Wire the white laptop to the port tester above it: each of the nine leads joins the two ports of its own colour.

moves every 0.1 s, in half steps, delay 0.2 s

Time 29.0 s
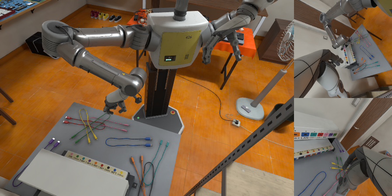C549 R465666369501600500401501483012t516530623i518571624m507547580r489543571e416582393 L571587378510586450599492507104t509510633i525388635m507387635r489387631e658539457

R545558498500452500500
R560590494500438500500
R565598492500432500500
R566600495498430499500e557552434
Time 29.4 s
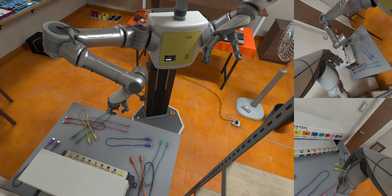C549 R470669368500600500406501465011t516531623i518570624m507547580r489543571e419583390 L571587378510586450599492507104t509510633i525388635m507387635r489387631e658539457

R567600498498430499500
R567600498498430499500
R565600497498430499500
R562598495499432497500
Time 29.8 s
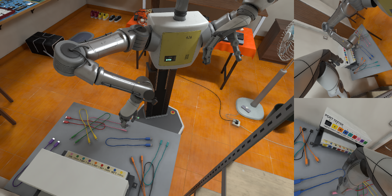C549 R483690366500600501433500425011t516531623i518570624m507547580r489543571e430593376 L571587378510586450599492507104t509510633i525388635m507387635r489387631e658539457

R557590495499438497500
R543568498498452499500
R529544500498468499500e523524484
R515520500499484497500
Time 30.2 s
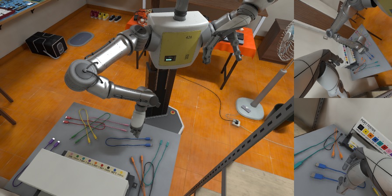C549 R496710365500600501475500403011t516531623i518570624m507547580r489543571e439607368 L571587378510586450599492507104t509510633i525388635m507387635r489387631e658539458

hold
hold
R499498502500500500500
R504500502
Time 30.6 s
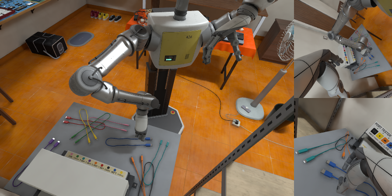C549 R500716365500600500490500401011t516531623i518570624m507547580r489543571e442610366 L571587378510586450599492507104t509510633i525388635m507387635r489387631e658539458

R520508500500498500500
R539518500
R561528502500496500500
R572536502499494502500
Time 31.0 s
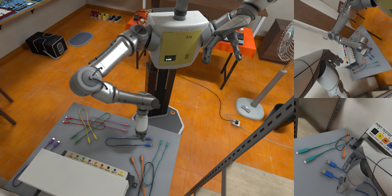C549 R501717365500600500490500400011t516531623i518570624m507547580r489543571e443611366 L571587378510586450599492507104t509510633i525388635m507387635r489387631e658539458

R561540502
R536540503
R505530502
R486520502
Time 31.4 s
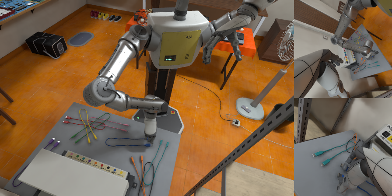C549 R514724365499600500493500400011t516531623i518570624m507547580r489543571e455620361 L571587378510586450599492507104t509510633i525388635m507387635r489387631e658539457

R473510501
R466506502
R464506501
R462506500i499502501
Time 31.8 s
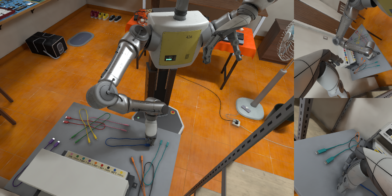C549 R513728365500600500493500400009t517532622i519568623m507547580r489543571e455623361 L571587378510586450599492507104t509510633i525388635m507387635r489387631e658538458

R464508501
R468510503
R479510503i499502501
R488510503503500499500i499502502
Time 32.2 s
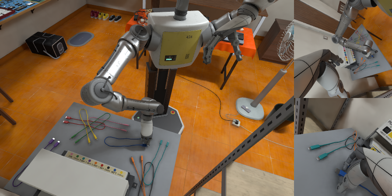C549 R507728364500600499494499400010t517532622i519569623m507547580r489543571e450621363 L571587378510586450599493507104t509510633i525388635m507387635r489387631e658539457

hold
Ri498503503
Rt500500501i499501502
R494506504t501504500i500497501
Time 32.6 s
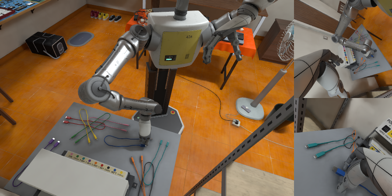C549 R506729364500600499494499400009t517532622i518569623m507547580r489543571e448621364 L571587378510586450599493507104t509510633i525388635m507387635r489387631e658539457

R494502504
R494502504t500504500i500496501
Rt500504500i500497501
Rt500504500i500497501
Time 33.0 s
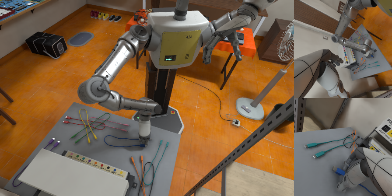C549 R505728364500600499494499400005t517535622i519566623m507547580r489543571e447621364 L571587378510586450599492507104t509510633i525388635m507387635r489387631e658539457

R498500505t500503499i500498499
R498496505t501510496i502490495m500500497r500500497
R498488504t501517493i503483491
R499476502t502519492i504482490m500500496r500500497
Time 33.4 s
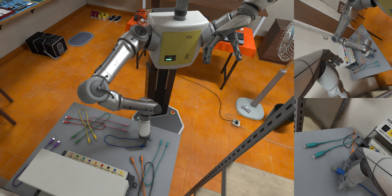C549 R505728364500600500494500400002t518537622i519564623m507547580r489543571e447620364 L571587378510586450599492507104t509510633i525388635m507387635r489387631e658539457

R500468500500504500500t502519492i504482490m500500497r500500497
R491470496500518500500t502519492m500500497r500500497
R477478492500536500500t502519492m500500497r500500497e500490500
R466488487500554500500t502519492m500500497r500501497e495504502
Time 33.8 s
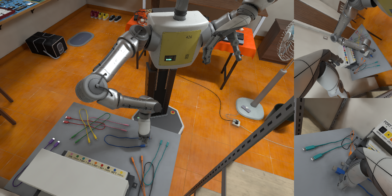C549 R504724364500600500491500400001t518538621i519563622m507547575r489544567e446618364 L571587378510586450599492507104t509510633i525388635m507387635r489387631e658539458

R461492480499566502500t502519492m500500497r500501497e495512502
R455496479499572502500t502519492m500500497r500501497
R455496479499572502500t502519492m500500497
R455496479500574500500t502519492m500501497r500501498
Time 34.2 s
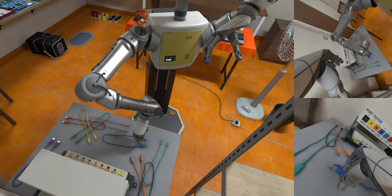C549 R497721361500600500454500411001t518538621i519563622m507547571r489545563e445618365 L571587378510586450599492507104t509510633i525388635m507387635r489387631e658539458

R456496480500574500500t502519492
R456496480500572500500t502519492m500501499r500502499
R455496479501572503500t502519492
R455496479502572501500t502519492
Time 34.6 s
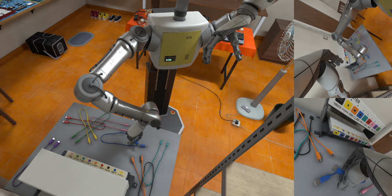C549 R488721356500600500415500447001t518538621i519563622m507548568r489546561e442621367 L571587378510586450599492507104t509510633i525388635m507387635r489387631e658539458

R456496480500572500500t502519492
R457496478500572500500t502519492
R456496480499572502500t502519492
R456496480499572502500t502519492
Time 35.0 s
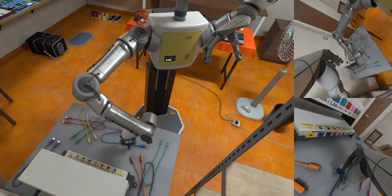C549 R479720352500600500400500497001t518538621i519563622m507548568r489547560e438623369 L571587378510586450599492507104t509510633i525388635m507387635r489387631e658539458

R456498480500570500500t502519492
R456500480498568499500t502519492
R460506482498562499500t502519492
R473518488500546500500t502519492
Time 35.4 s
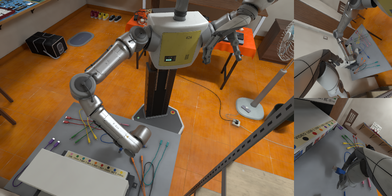C549 R469720347500600500411500546001t518538621i519563622m507548568r489547560e434625372 L571587378510586450599492507104t509510633i525388635m507387635r489387631e658539458

R485528495500526500500t502519492
R496526500t502519492
R499520502t502519492
R502512501t502519492
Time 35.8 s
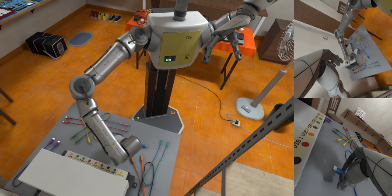C549 R464725345500600501429500570001t518538621i519563622m507548568r489547560e432629374 L571587378510586450599492507104t509510633i525388635m507387635r489387631e658539458

R501508503500500500500t502519492
R501504503t502519492
Rt502519492
Rt502519492
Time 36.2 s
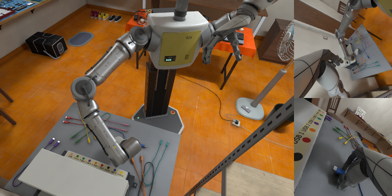C549 R464727344500600500429500570001t518538621i519563622m507548568r489547560e433631374 L571587378510586450599492507104t509510633i525388635m507387635r489387631e658539458

Rt501519492
Rt501515494i503486493
Rt500505498i501495498
Rt500499500i499500500
Ri499501500
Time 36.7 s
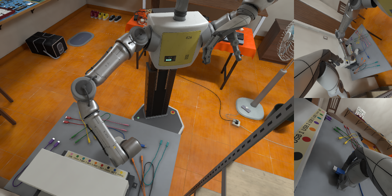C549 R464728344500600500429500570001t518538621i520563622m507548568r489547560e433631374 L571587378510586450599492507104t509510633i525388635m507387635r489387631e658539458

Rt500499500
Ri500501500
Rt500497500i500503500
hold
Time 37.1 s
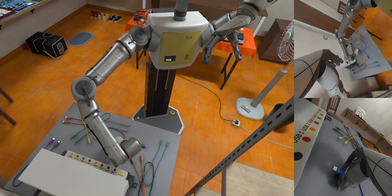C549 R464728344500600500428500570004t517536622i519565623m507548568r489547560e433631374 L571587378510586450599492507104t509510633i525388635m507387635r489387631e658539458

hold
Rt500498500i500502500m500499505r500498505
R501494503m500499506r500497507
R501482503499502502500m500500506r500497507
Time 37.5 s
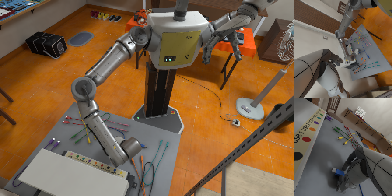C549 R464728344500600500428500570008t517534622i519568623m507548568r489547560e433631374 L571587378510586450599492507104t509510633i525388635m507387635r489387631e658539458

R505468504497502503500t500499501i499501501m500500507r500499505
R517460516483500512500r500500504
R529462529469500525500m500500504
R537466539461500533500e528484478
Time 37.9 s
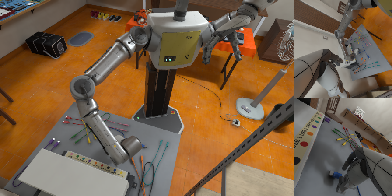C549 R464724345498600498429500571010t517532622i518570623m507547577r489544569e432630374 L571587378510586450599492507104t509510633i525388635m507387635r489387631e658539458

R539472540460500534500
R531480529470500528500
R521488521481500518500
R508492510491502509500
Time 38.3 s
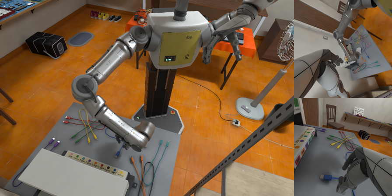C549 R471717351477593472428504569010t517532622i518570624m507547580r489544571e436626371 L571587378510586450599492507104t509510633i525388635m507387635r489387631e658539458

R502496505
hold
hold
hold
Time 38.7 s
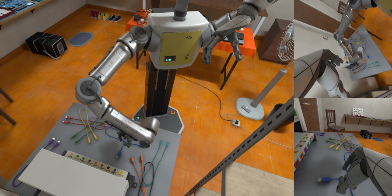C549 R472716352472590466429504570010t517532622i518570624m507547580r489544571e439627369 L571587378510586450599492507104t509510633i525388635m507387635r489387631e658539458

hold
hold
hold
R501498503
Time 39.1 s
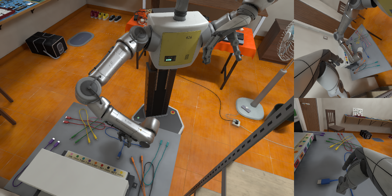C549 R472716352472590467429503570010t517532622i518570624m507547580r489544571e439627369 L571587378510586450599492507104t509510633i525388635m507387635r489387631e658539458

hold
hold
hold
hold
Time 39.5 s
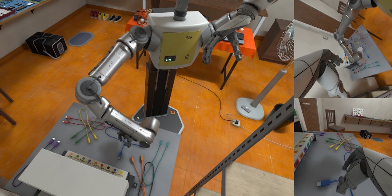C549 R472716352472590467429503570010t517532622i518570624m507547580r489544571e439627369 L571587378510586450599492507104t509510633i525388635m507387635r489387631e658539458

hold
hold
hold
R497502492500486500500
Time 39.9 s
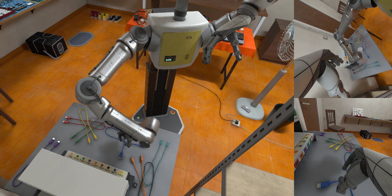C549 R472716352472590467429503570010t517532622i518570624m507547580r489544571e439627369 L571587378510586450599492507104t509510633i525388635m507387635r489387631e658539458

R495504482500470500500
R491506472500456500500
R491508467500448500500
R490514465499446502500
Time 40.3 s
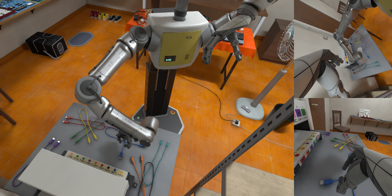C549 R472717349477590463420503559010t517532622i518570624m507547580r489544571e439626369 L571587378510586450599492507104t509510633i525388635m507387635r489387631e658539458

R491520467498452499500
R494528480498468499500
R498534495
R502536501
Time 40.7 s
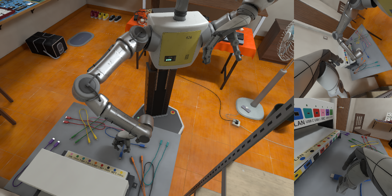C549 R470721342491590457404503528010t517532622i518570624m507547580r489544571e438623369 L571587378510586450599492507104t509510633i525388635m507387635r489387631e658539458

R502530501500500500500
R501518503
hold
hold
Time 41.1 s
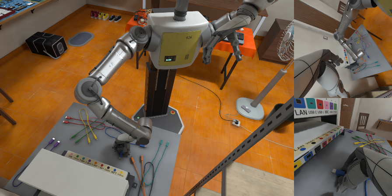C549 R470728341492590457403503525010t517532622i518570624m507547580r489544571e439627369 L571587378510586450599492507104t509510633i525388635m507387635r489387631e658539458

hold
R499498502t500502500i500498500
R498498504t501505500i501495500
Rt501506500
Rt501506500i501495500
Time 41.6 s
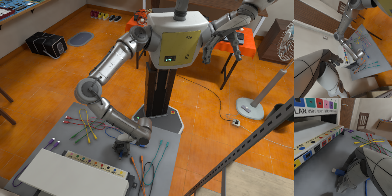C549 R470728341492590457403503525009t517533623i518569624m507547580r489544571e439628369 L571587378510586450599492507104t509510633i525388635m507387635r489387631e658539458

R501498503t501506500i500495500
Rt500504498i500496498
R501492503t501512495i502489494m500500498r500500498
R501484503t502519491i504482489m500500496r500500497
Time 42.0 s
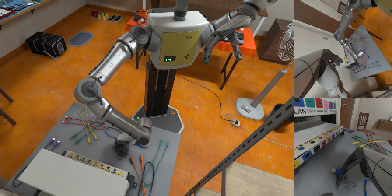C549 R470728342492590457403503525002t517538623i519564624m507547580r489544571e439628370 L571587378510586450599492507104t509510633i525388635m507387635r489387631e658539458

R500474500t502520491i504481489r500500497
R500468500t502521491m500500497r500500497
R503458493500504500500t502520492i504481490m500500497r500500497
R507450479500510500500t502520492m500500497r500500497
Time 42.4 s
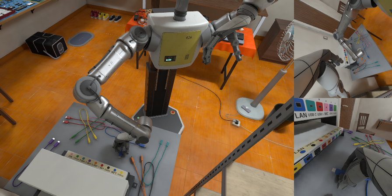C549 R470725341492590457403503525000t518539622i519563623m507547576r489544568e438626370 L571587378510586450599492507104t509510633i525388635m507387635r489387631e658539458

R508454453502516501500t501515494i503485493m500500497r500501497
R507468433502520501500t501511496i502489495m500500497r500501497
R502486437500516500500t501511496m500500497r500501497
R495500458t501513495i502487494m500500497
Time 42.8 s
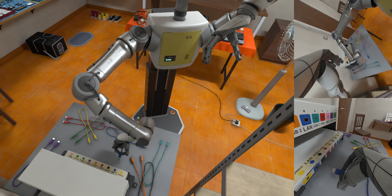C549 R471716335488590459406503533000t518539622i519563623m507548572r489545564e438621369 L571587378510586450599492507104t509510633i525388635m507387635r489387631e658539458

R495502482t501515494i503485493m500501497r500501498
R497500497t501515494
R499498502t501515494r500501499
Rt501515494
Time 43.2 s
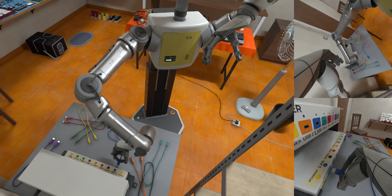C549 R470716327486590459408503538001t518539622i519563623m507548568r489546561e441621367 L571587378510586450599492507104t509510633i525388635m507387635r489387631e658539458

Rt501516493i502485492
R501498498500504500500t501516493
R500498496497508501500t501516493
R501498494t501516493
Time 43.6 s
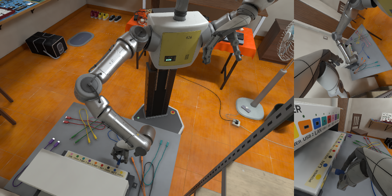C549 R470716327486590459408503538001t518539622i519563623m507549568r489546560e441621367 L571587378510586450599492507104t509510633i525388635m507387635r489387631e658539458

R499498493t501516493
Rt501516493
R499498497t501514495i503487494
R499498497t500513495i502488494
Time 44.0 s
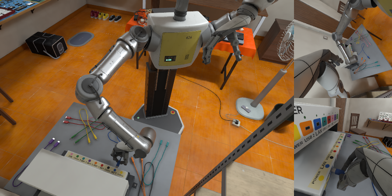C549 R470716325485590459409503541001t518539622i519563623m507549568r489546560e442622367 L571587378510586450599492507104t509510633i525388635m507387635r489387631e658539458

R497498497t501513495
Rt501515494i502486493
Rt501517493i503484491
Rt502519492i504482490
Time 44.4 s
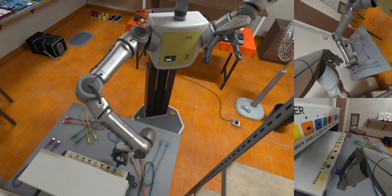C549 R469716324485590459409503541001t518539622i519563623m507549568r489546560e442622367 L571587378510586450599492507104t509510633i525388635m507387635r489387631e658539458

Rt502521490i504480488
Rt502525488i505477486
R501500498t503529485i506474482
Rt503529485i506473482
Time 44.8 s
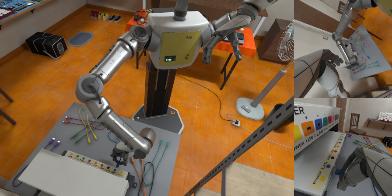C549 R469716324485590459409503541001t518539622i519563623m507549568r489546560e442622367 L571587378510586450599492507104t509510633i525388635m507387635r489387631e658539458

R501498498t503529485
R501498498t503529485
R500498496497500501500t503529485
R498500495495500502500t503529485
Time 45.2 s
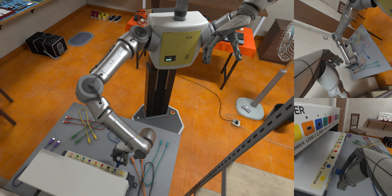C549 R470716324485590459409503541000t518539622i519563623m507549568r489546560e442622367 L571587378510586450599492507104t509510633i525388635m507387635r489387631e658539458

R499500493492500503500t503529485
R499500493492500503500t503529485
R497500492490500502500t503529485i506473481
R496500489490500502500t503529485
